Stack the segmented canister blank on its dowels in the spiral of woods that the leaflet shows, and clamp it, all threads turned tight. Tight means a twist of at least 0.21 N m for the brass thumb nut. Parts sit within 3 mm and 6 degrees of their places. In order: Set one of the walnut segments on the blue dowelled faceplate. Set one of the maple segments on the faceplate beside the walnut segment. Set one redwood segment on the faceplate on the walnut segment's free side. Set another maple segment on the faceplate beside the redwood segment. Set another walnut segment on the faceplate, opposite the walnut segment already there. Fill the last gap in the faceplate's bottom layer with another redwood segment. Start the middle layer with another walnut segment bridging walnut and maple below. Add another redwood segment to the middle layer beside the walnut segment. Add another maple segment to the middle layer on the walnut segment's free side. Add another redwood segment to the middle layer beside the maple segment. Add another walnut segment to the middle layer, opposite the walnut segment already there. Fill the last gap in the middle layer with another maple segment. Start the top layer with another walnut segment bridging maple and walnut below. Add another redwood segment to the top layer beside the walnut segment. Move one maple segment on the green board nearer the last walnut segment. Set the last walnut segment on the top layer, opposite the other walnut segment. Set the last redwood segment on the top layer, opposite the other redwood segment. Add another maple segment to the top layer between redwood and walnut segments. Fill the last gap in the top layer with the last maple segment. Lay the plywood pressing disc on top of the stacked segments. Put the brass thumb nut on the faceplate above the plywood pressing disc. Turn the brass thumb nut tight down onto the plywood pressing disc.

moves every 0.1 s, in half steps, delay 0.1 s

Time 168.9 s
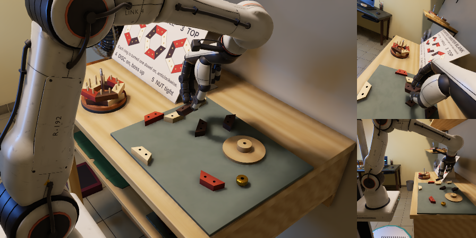C534 R509631470485599492460501592017t522548676i533583676m509588678r486561580l469559572e462540381

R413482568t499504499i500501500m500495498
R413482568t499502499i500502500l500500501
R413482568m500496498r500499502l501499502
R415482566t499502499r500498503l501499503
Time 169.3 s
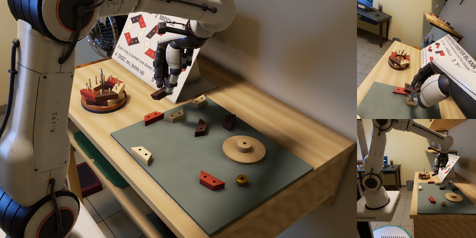C534 R490628485485599492460502592019t521546677i533586677m509588678r486561580l469559572e456539383

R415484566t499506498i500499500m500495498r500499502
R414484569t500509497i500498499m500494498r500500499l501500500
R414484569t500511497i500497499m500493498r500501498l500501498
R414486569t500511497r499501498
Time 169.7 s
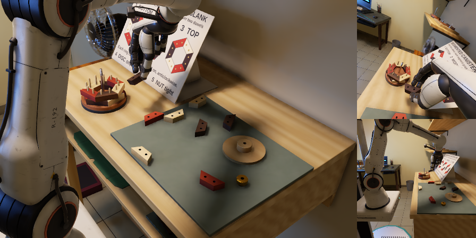C534 R471625500485599492460502592019t521546676i533586677m509587678r486560582l470558575e453540387

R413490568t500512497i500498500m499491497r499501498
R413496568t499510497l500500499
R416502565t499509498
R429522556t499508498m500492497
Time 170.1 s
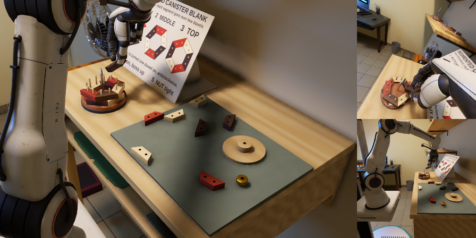C534 R450623517485599492460502592017t522548676i533583676m509588678r485561580l469559573e449543397

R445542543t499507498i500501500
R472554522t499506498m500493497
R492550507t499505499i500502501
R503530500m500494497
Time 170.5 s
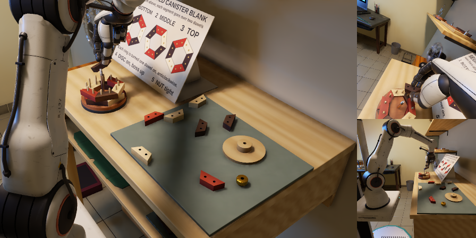C534 R440631525485599492460502592018t522547676i533584676m509588678r485561580l468559572e448545403

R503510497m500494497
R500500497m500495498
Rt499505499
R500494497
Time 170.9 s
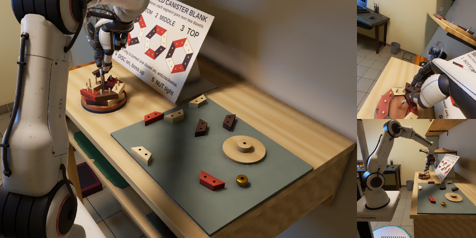C534 R440635525484599493460500592019t521546676i533585677m509587677r485561580l468559572e448546403

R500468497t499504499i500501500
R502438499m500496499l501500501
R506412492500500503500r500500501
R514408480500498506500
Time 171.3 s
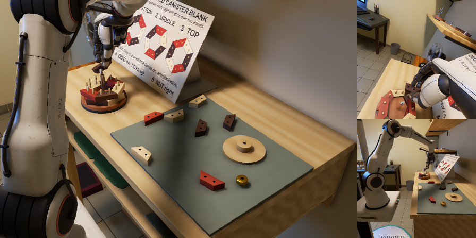C534 R440628525485599493460500592020t521546677i533586677m509587678r485561580l468559573e448545402

R536430453499496511500r500499501l501499501
R558462426499492517500
R570488410497490521500
R572504409497490524500
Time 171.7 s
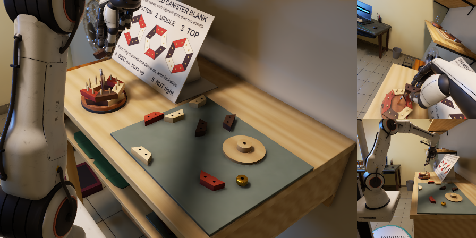C534 R448614513476597493457496590020t521546677i533586677m509588678r486560581l469558574e451541392

R567522413496490522500
R567536413494490521500
R564544415494490521500
R564550418494490521500
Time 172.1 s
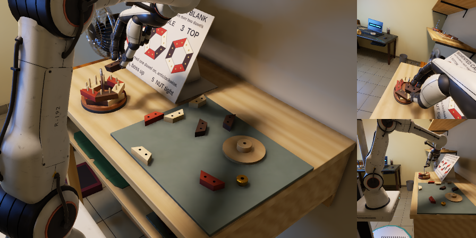C534 R460617497463593490452490587020t521546677i533586677m509588678r486560581l469558574e455541389

R564554418493490519500
R561554418493490519500
R561554418494490518500
R559556422494490518500
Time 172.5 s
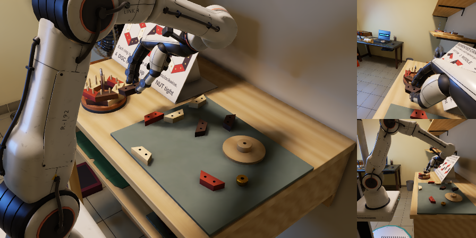C534 R473628480451586486449485584020t521546677i533586677m509588678r486560581l469558574e464543390

R549562434495492515500
R538570449495494512500
R521566469495496507500
R508554485
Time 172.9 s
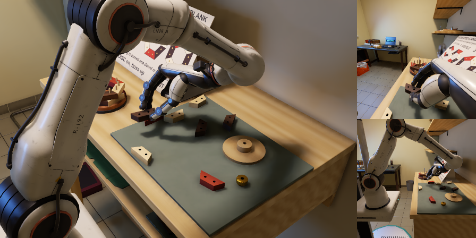C534 R484643465442579481447480582020t521546677i533586677m509588678r486560581l469558574e477550394

R500528494
hold
R499500498
hold
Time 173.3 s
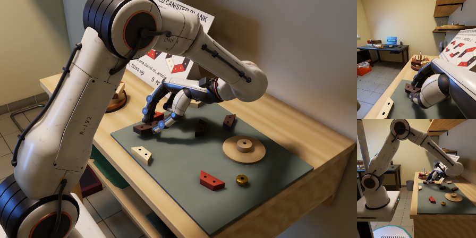C534 R484648464442579480446481582020t521546677i533586677m509588678r486560581l469558574e478551395

hold
R500502497
R500504497
R500506497
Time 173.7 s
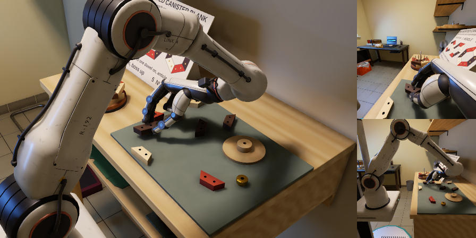C534 R484649464442579480446481582020t521546677i533586677m509588678r486560581l469558574e478551395

R499508498
R499508498
R497508497
R499508496
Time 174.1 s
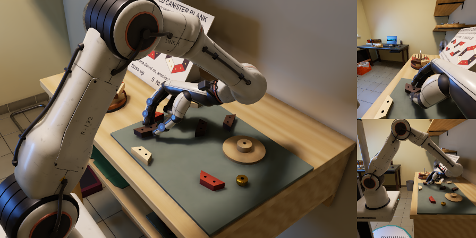C534 R484651464442579480446481582020t521546677i533586677m509588678r486560581l469558574e479552396

R500506497
R499504498
R499500498
hold
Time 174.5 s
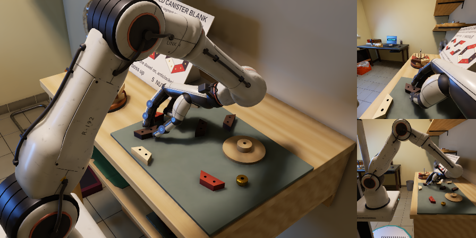C534 R484652464442579480446481582020t521546677i533586677m509588678r486560581l469558574e479552397

hold
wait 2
R499498496
Rt500504499m499495498r500500501l501500501
hold
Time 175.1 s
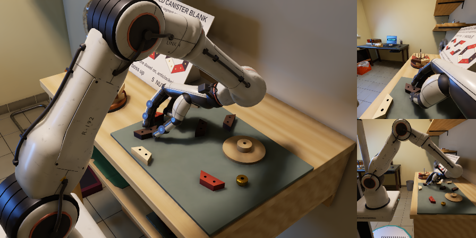C534 R484652464442579480446481582020t521546677i533586677m509588678r486560581l469558574e479552396

R499498498
hold
Rt500504499i500499500m500496499
Rt500501500i500499500m500499500
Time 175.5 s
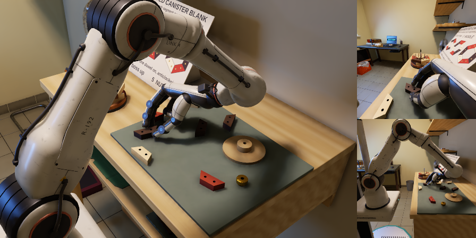C534 R484652464442579480446481582020t522546677i533586677m508587678r486560582l469558575e479552396

Rt500499500i500501500m500501500
Rt500499500i500502500m500501500
Rt500498500i500503500m500502500
Rt500497500i500503500m500503500
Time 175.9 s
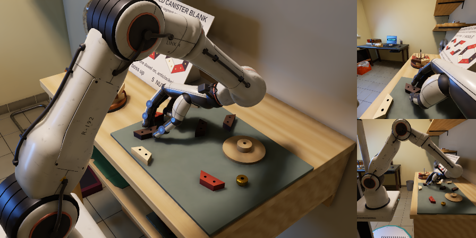C534 R484652464442579480446481582023t521544677i533587677m509589678r486560582l469558575e479552396

Rt500494500i500506501m500505500r500499502l500499501
Rt500494500i500506501m500506500r500497504l500499502
Rr500497505l500499502
Ri501503500r500497505l502497505
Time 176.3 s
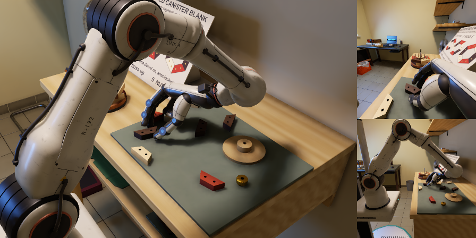C534 R484652464442579480446481582036t521537677i533594678m509596678r486557586l469557577e479552396

Rr500500503
Rr500500503l501498504
Rr500500503
Rr500500503l500500502
Rr500501502l500501502
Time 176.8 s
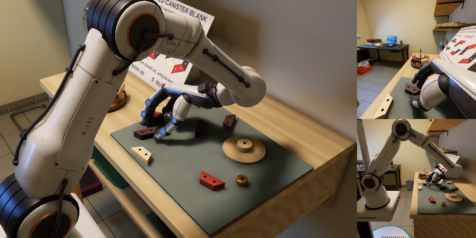C534 R484652464442579480446481582038t521537677i534596678m509596678r486556592l470554583e479552396

Rr500501502
Rl500501501
R500492497t500502500i500499500m500499500l500501501
R499468498m500498500
R499446498t500501500i500499500
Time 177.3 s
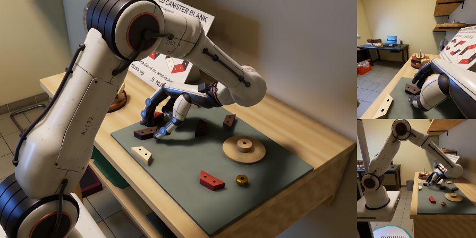C534 R484650464442579480446481582035t521538677i534595678m509595678r486557594l469555584e478551396

R496452495502506487500
R496470495505512475500
R492478494505514469500
R492482497505514466500
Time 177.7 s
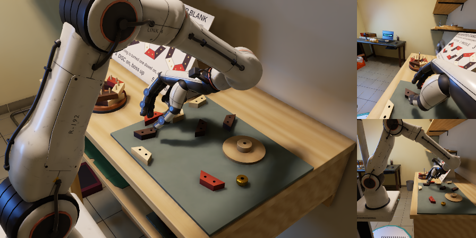C534 R484643464451586485449486585035t521539677i534595678m509594678r486557594l469556585e471545390

R492490497505514466500
R489500496505514466500
R490506495505514469500
R493506495503512473500
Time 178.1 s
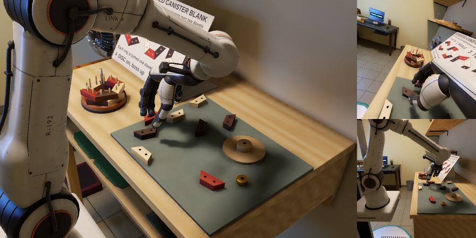C534 R483643464474596492457496590035t521539677i534595678m509594678r486557594l469556585e454537376

R495512497501508480500
R496516498501504486500
R499512498
hold
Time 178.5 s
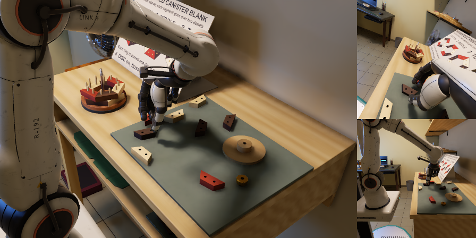C534 R483646464485599493461500592035t521539677i534595678m509594678r486557594l469556585e449536372

hold
R500498497
R500500497500502500500
R500508497
R499518498
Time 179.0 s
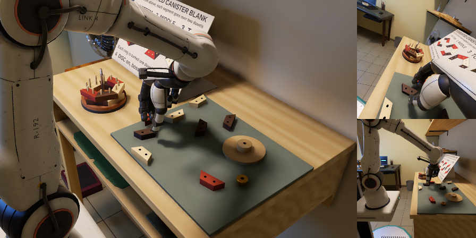C534 R483647464485599493462500592035t521539677i534595678m509594678r486557594l469556585e449536372

R499524498
R499526498t500503500i500497500m500497500
R500522497t500505500i500495500m500494500
R500516497t500505500i500494500
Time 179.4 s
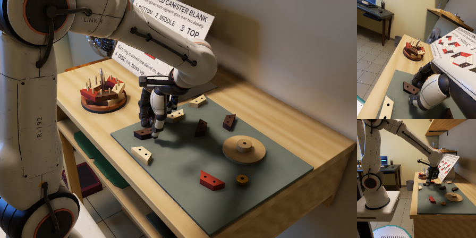C534 R483652464484599493462500592029t521541677i534592678m509591678r486557594l469556585e451537374

Rt500505500i500495500m500495500
R499500498t500503499i500498499m500498499r500500499
Rt500508498i499497499m500496498r500501497l501500498
Rt501513496i499495498m500494497r500500496l501501496
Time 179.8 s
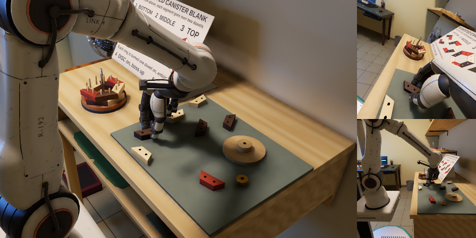C534 R483653464485599493462500592023t522544677i534589678m509588678r486557593l470556584e452537374

R500494500t501514496i499494498r500500496
R498468501r500500496l501501496
R495440507t501513496i499493498m500493497r500500496l501501497
R478426527r500501496l501501497
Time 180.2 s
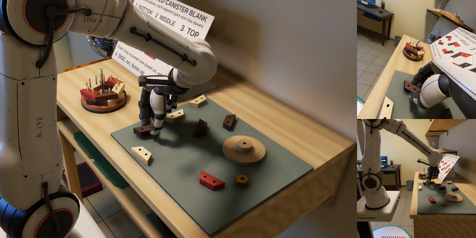C534 R483647464485599494462500592021t522546676i534588678m509588678r486557587l470557579e449536372

R461428553r500501496l500501497
R448440571
R443452581r499501496l500501497
R439458585
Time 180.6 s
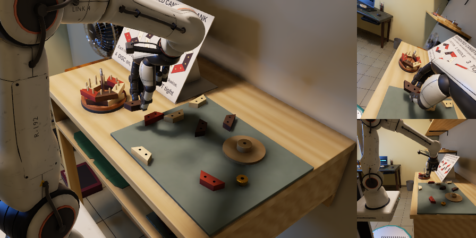C534 R472634479485599493462501592021t522545676i534588678m509587677r486558583l470558575e447536373

R439458585r499501497l500501497
R440460584
R440462584503498500500r500502498
R439470585
